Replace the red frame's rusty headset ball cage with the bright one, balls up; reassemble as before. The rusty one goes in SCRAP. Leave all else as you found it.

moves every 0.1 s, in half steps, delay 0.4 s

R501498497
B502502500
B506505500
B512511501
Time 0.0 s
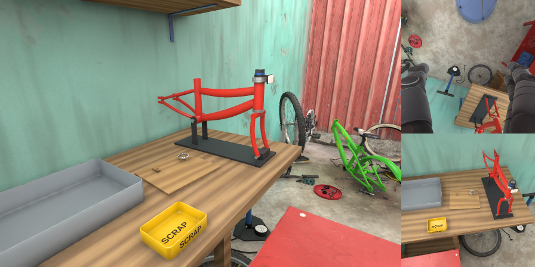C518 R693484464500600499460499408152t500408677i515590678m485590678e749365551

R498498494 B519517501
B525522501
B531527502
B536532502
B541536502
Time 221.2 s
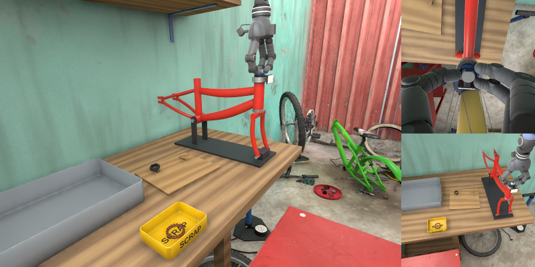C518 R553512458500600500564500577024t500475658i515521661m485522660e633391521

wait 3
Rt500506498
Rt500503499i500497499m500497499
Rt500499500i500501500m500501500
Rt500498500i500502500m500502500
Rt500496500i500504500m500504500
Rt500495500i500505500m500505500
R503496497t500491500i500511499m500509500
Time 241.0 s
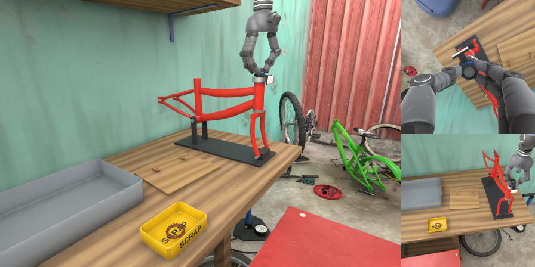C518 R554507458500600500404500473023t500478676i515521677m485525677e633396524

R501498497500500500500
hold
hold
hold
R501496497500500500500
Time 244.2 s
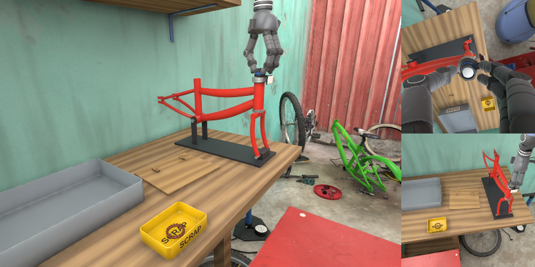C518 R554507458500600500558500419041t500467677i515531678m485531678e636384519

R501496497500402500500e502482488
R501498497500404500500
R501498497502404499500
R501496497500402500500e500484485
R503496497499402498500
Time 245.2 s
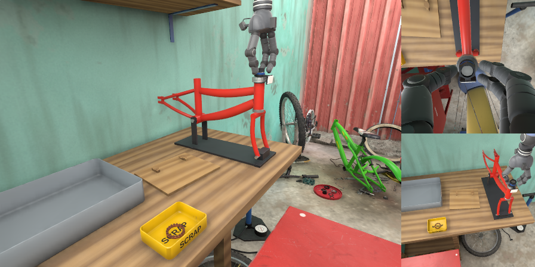C518 R554507457501600499567500574041t500467677i515531678m485531678e636373511

R501496497500414500500t500502500i500499500m500499500
R503498497502454499500t500505498i500497499m500497499e496502500
Rt500512495i500492497m500493497
R502498499500500500500t500520492i500484495m500485495
R501496497500516500500t500515495i500488497m500490497
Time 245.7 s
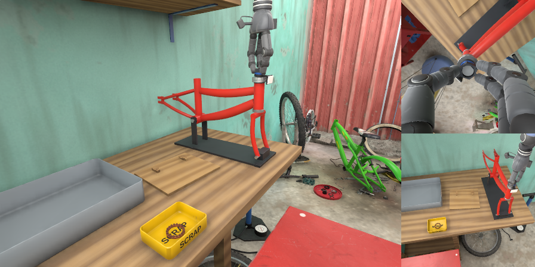C518 R553507457500600500482500598028t500474677i515524678m485523678e637367506

R501496497500554500500t500517494i500487496
R501496497500586500500t500519493i500485496m500493498
R501498497501598502500t500520492i500484495m500492497
R502498499501604502500e499528522
R502496499500602500500
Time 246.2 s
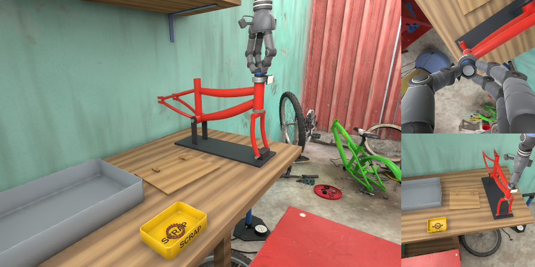C518 R554507457500600500478500598023t500476676i515524677m485518676e636367506

R502496499500600500500i500485495
R503498501500600500500e500526520
R503496501501598502500
R503496501501600502500e498522516
R503496501500600500500
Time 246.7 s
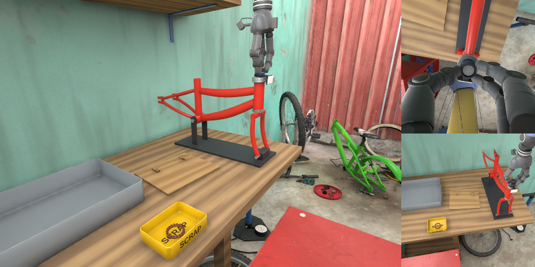C518 R553507457500600499562500578022t500476676i515523677m485518676e636374512

R505496502500600500500
R505496502500600500500e499522513
R505498502502600499500
R507496501502600499500
R507496501500598500500e499522513
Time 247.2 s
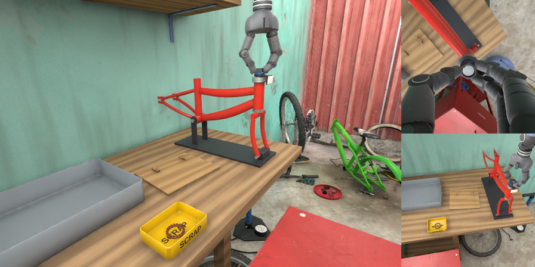C518 R553507457500600499600500500022t500476676i515523677m485518676e636379516

R509496500500598500500
R508496499502598499500e496520511
R508498499502600499500e495520509
R508496499500600500500e498520510
R508496499500598500500e498520512
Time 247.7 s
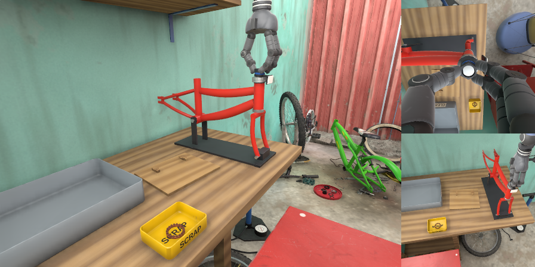C518 R553507457499600499563500422022t500476676i515523677m485518676e636384519

R507496497502600499500e492520508
R507498495502598499500e492520508
R507498495500598500500e495520509
R507496495500598500500e498520510
R506496493500598500500i500483494e495522509
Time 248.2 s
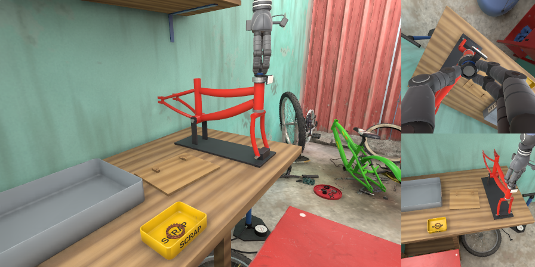C518 R553507458499600500478500403023t500477676i515524678m485519676e636389522

R504498494500598500500e494522507
R504496494500598500500
R504496494502598499500e494520507
R502496495502570499500
R501496493500532500500
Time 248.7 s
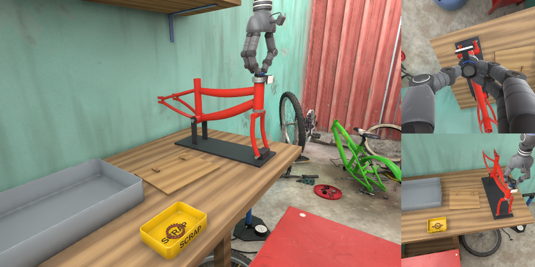C518 R553507458500600500410500456022t500477676i515524678m485520676e635393524

hold
hold
hold
R501498497
hold
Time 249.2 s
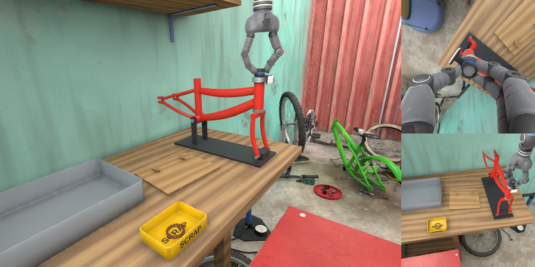C518 R554507458500600500401500513022t500477676i515524678m485520676e634396525

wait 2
R500496496t500515494i500485495m500492498e498494496
Rt500506498i500494498m500497499e500484491
R500496496500498500500t500499500i500501500m500501500e502480490
R502496495t500499500i500502500m500502500e502482490
Rt500498500i500503500m500503500
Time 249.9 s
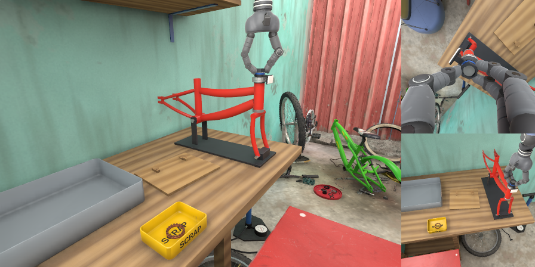C518 R554507458500600500401500513022t500477676i515524678m485520676e634396525

R502496495500492500500t500497500i500504500m500504500
R500496496500460500500t500494500i500505500m500507501
R501496497502424499500t500494500i500503500m500508501e500492496
R501498497502406499500m500508501
R502496495500402500500m500504501e504486494
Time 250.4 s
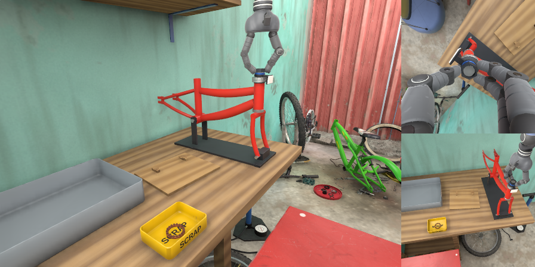C518 R554507458500600500401500512028t500474676i515527678m485523676e635391523

R503498497499402498500m500501500
R502498499500404500500m500499500e504486494
R501498497500408500500m500499500
R501496497500408500500e502504504
R501496497500406500500
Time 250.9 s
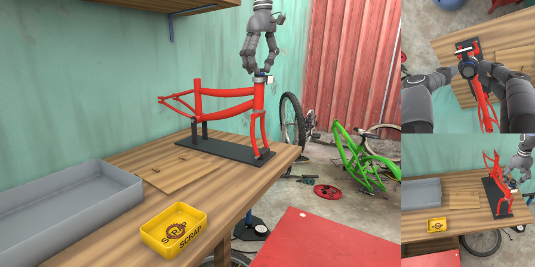C518 R554507457500600500419500442041t500468676i515531678m485532678e635389521

R501498497500402500500
R501498497502400499500e500486491
R503498497502402499500
R503496497500404500500e503484492
R501496497500404500500
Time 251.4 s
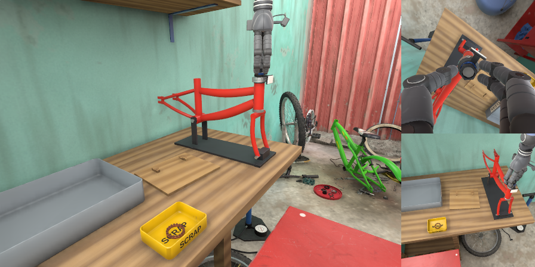C518 R554507458499600500492500400041t500468676i515531678m485531678e636386520

R501496497500404500500e502484490
R503498497499402498500
R500496496500400500500e502484488
R501498497500400500500
R503498497500402500500e499484487
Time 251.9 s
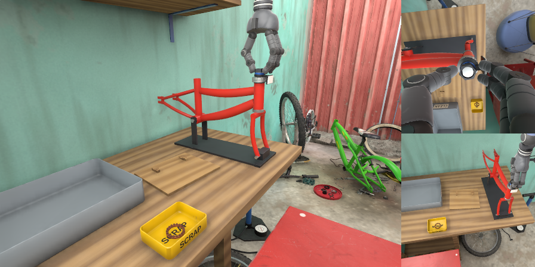C518 R554507458499600500573500432041t500468676i515531678m485531678e636382518

R503498497500400500500
R501496497500398500500
R501498497500398500500e500482485
R501496497500400500500
R501496497500402500500
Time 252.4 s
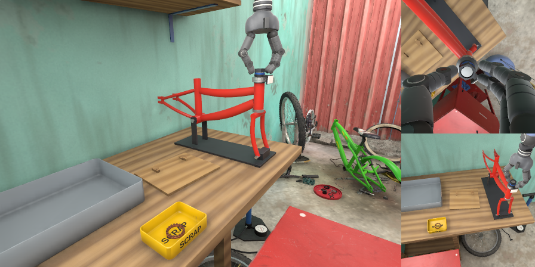C518 R554507458500600499599500516041t500468676i515531678m485531678e636377514

R501496497500402500500e498482481
R501498497500400500500
R503496497500398500500t500504500i500495500m500496500
R503496497500400500500t500511500i500489500m500489500e498480481
R501498497500402500500t500508500i500493500m500493500
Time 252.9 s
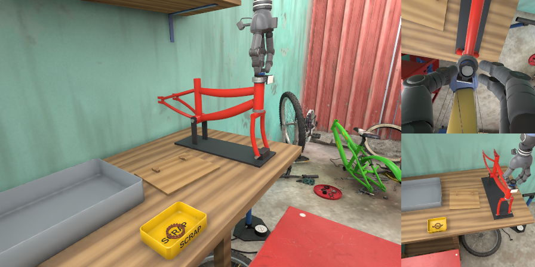C518 R554507458500600499555500584041t500468676i515531678m485531678e637371510

R500498496500430500500t500504499i500497499m500496499
R501498497500470500500t500509496i500493497m500494497e497510508
Rt500515494i500487495m500490496e497522519
R502498499500502500500t500510496i500490496m500494498e497528523
R501496497500530500500t500513496i500487497m500494499e497552543
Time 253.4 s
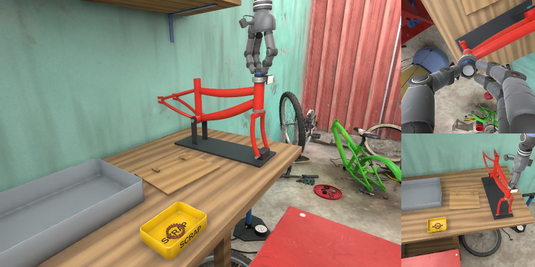C518 R554507457500600500459500591027t500474677i515524678m485523678e637365504

R501496497500570500500t500515495i500486496m500493499e495560548
R501496497501594502500t500517494i500484495m500491498
R501496497503600501500t500519493
R501496497502600499500e496526515
R499496498500602500500m500494498
